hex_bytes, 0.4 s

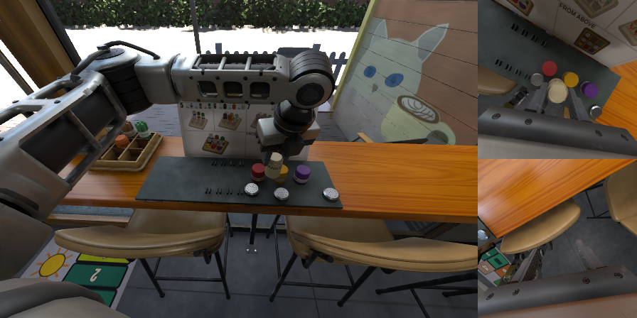R 510 227 159, 0 100 0, 95 0 -30, 70. L 89 288 311, -5 97 25, 98 0 22, 38. Base. Head 17 43. Camera 410, 0 68 73, 100 0 0

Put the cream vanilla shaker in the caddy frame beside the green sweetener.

8008008008008008005C8A722FC8AA85D80267EBE7800800800800800
